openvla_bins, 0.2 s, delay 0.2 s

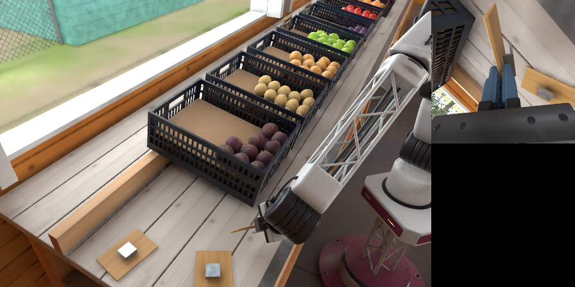R 134 218 877, -17 33 93, 21 93 -29, 4. Camera 824, 0 -81 -58

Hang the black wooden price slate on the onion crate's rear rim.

133 86 125 119 149 159 0
